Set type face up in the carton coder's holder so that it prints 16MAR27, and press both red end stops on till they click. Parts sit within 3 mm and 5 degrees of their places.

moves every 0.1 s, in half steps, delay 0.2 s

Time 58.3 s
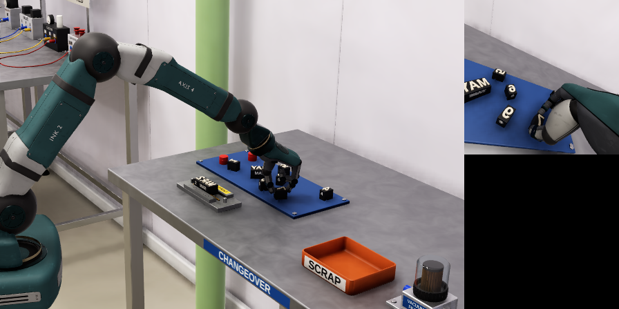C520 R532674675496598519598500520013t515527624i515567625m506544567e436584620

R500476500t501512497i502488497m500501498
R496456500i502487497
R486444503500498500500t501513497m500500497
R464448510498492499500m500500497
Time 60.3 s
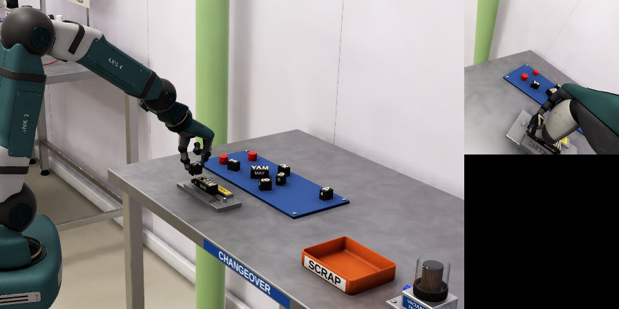C520 R480665690493599514584498554012t516528624i516566625m506544563e406571611

R500504500498498499500
R500510500499496497500
R500516500
R500518500
R503518499
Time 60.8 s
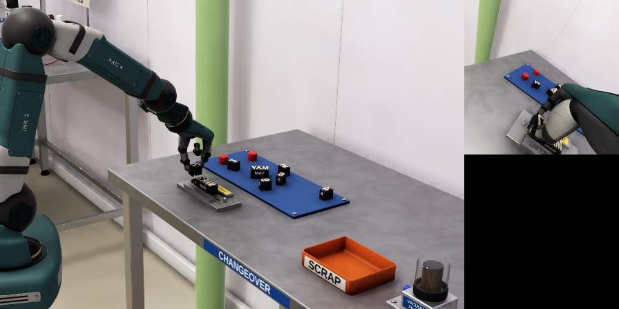C520 R480667690494599513583498555012t516528624i516566625m506544563e407572612

R503516499
R501512498
R501510498
R501508498
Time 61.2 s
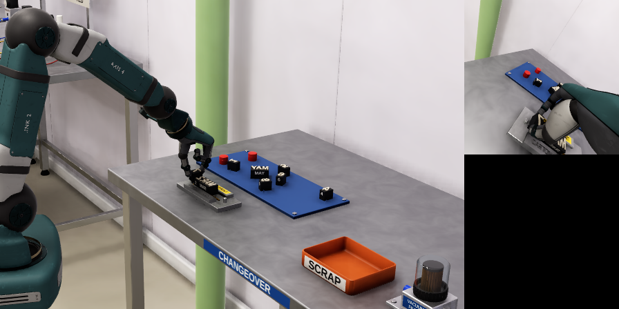C520 R481670690494599513583497555012t516528624i516566625m506544563e408572613

R501508498
R501504498500500500500
R501502498
R501502498
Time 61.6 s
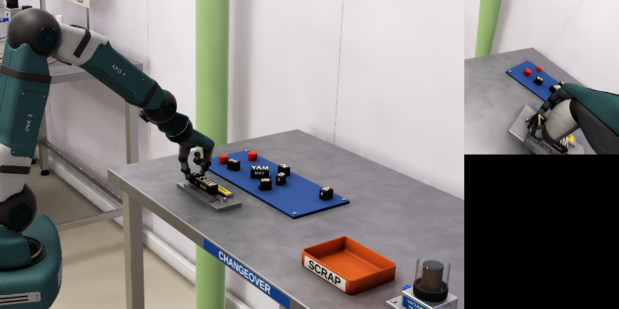C520 R481672690494599513583497555012t516528624i516566625m506544563e409572613

R501504498
R500504500
R500502500
hold
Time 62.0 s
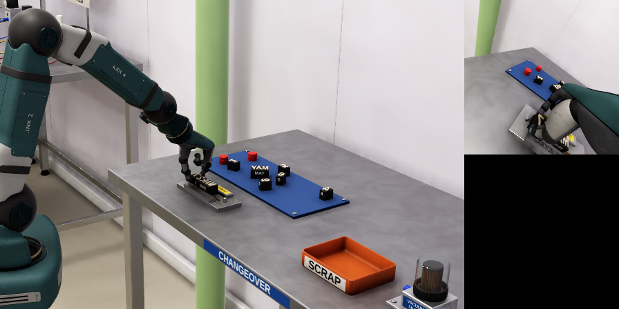C520 R481672690494599513583497555012t516528624i516566625m506544563e409572614

hold
hold
R500500500t500506499i500493499
R500498500t499500500i500499500
Rt500498500i500502500
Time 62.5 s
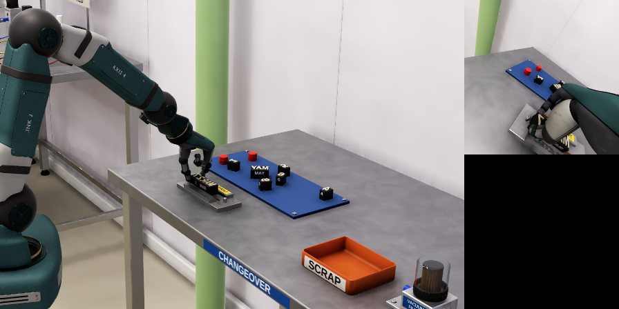C520 R481672690494599513583498555012t516528624i515566626m506544563e409572614

R500496500t500496500i500504500
R500490500t500489500i500510500m500499503
R500482500t500487500i500512500m500500506
R506468500498498499500t500491500i500508500m500499508
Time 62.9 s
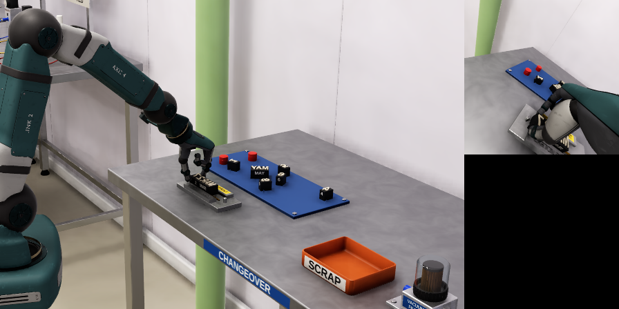C520 R481671690494599513583498555019t515524624i515571626m506544563e408572613

R515460501497496497500m500500506
R538468508493488491500m500500505
R561482514487480484500m500500503
R584494521483474478500
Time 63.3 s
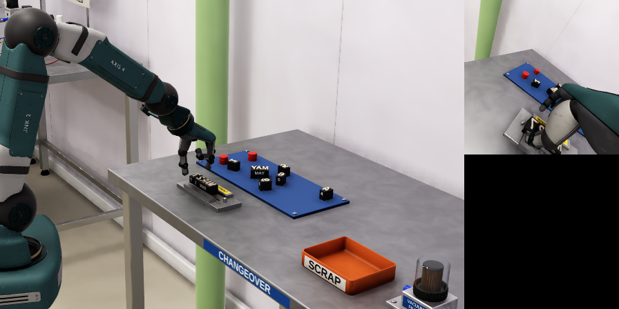C520 R484665690497599510581496558032t515515624i515579626m506544572e408572613

R597498522480470473500m500500501
R601502521478466473500m500500501
R603504522476466472500
R605510523476466472500
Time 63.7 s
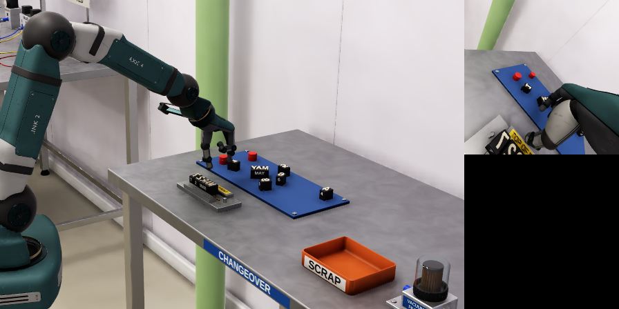C520 R501664694510599498569494572032t515515624i515579626m506543573e419576620

R604516520477466470500
R592520518478470473500
R575520516483474478500
R550516508489484485500
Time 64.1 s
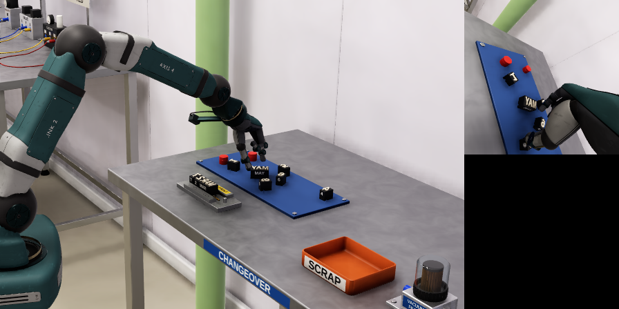C520 R523666698531594486549497587032t515515624i515579626m506543574e432585628

R526510504495492492500
R510504502498496495500
hold
hold
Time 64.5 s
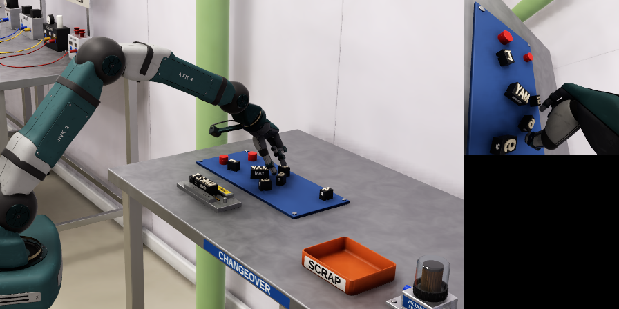C520 R532669699540590483539500592032t515515624i515579626m506543574e436589631

hold
hold
R499504497501502503500t500505500i500495500
R500508496501504503500
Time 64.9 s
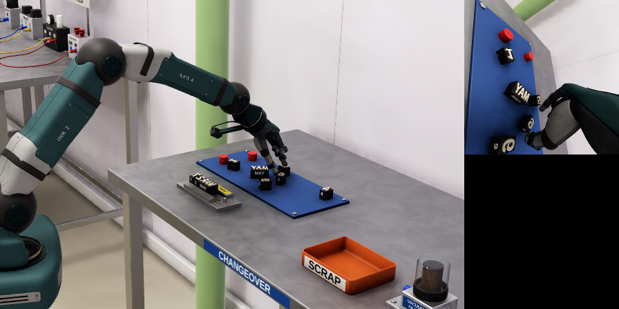C520 R532669699541590483539500592032t515515624i515579626m506543574e436589631

R500516494501504503500t500505500i500494500
R501518496501504503500t500504500i500493500
R501518498t500504500i500493500
R501514498t500504500i500493500
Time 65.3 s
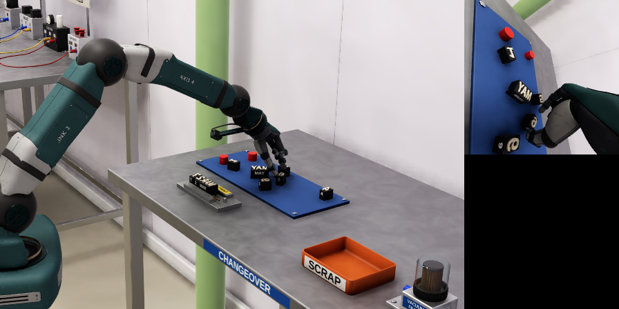C520 R532672698539590483541500591023t516520624i515573626m506543574e437590631

Rt500504500i500493500
R500502500t499504500i500493500
Rt499504500i500493500
Rt500501500i500496499
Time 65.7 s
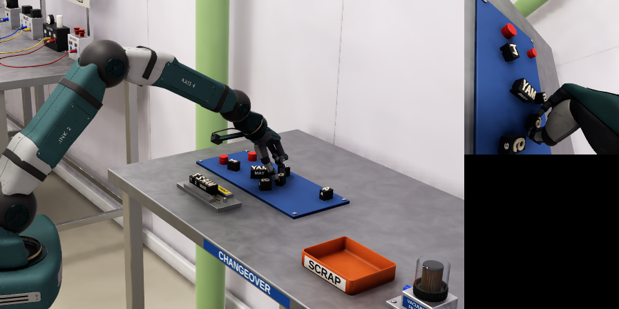C520 R532674698539591483541500591015t515524625i515564626m506543574e438590631

R500502500t501505499i501494498m500500498
Rm500500497
R502502501503510508500t501509498i501493498
R504500500508520518500t501507499m500500497
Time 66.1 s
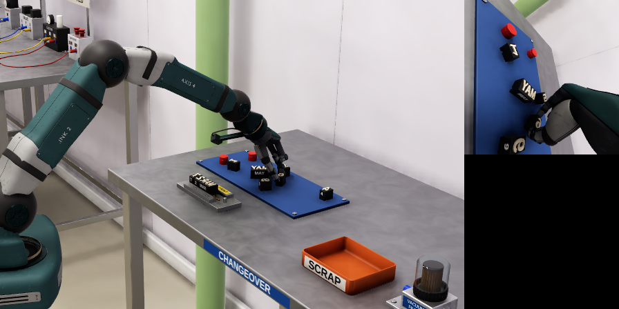C520 R532674698539591483541500591015t515524625i515563626m506544573e438590631

R506500500512530524500
R507500498516536525500m500500497
R505500498519538524500
R505502498519540524500
